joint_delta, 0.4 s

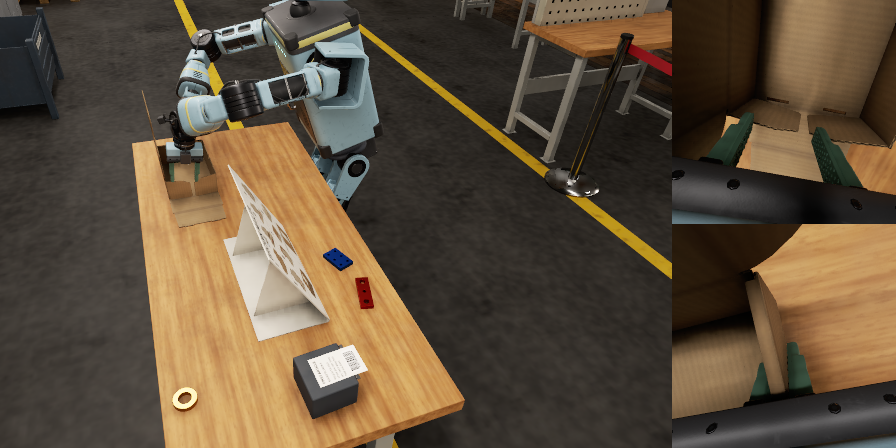R joints 94 22 -109 91 -129 62 -97, 532 -89 821, 39 1 -92, 3 -100 0, 9. L joints 113 29 -121 95 85 -58 -23, 517 160 886, 15 -1 -99, -99 2 -15, 65. Torso joints 478. Base. Camera 533 1650 1810, -28 -74 -62, -94 33 3

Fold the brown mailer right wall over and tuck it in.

R506536482522477488523491 L528514502515547471646518 B500500500
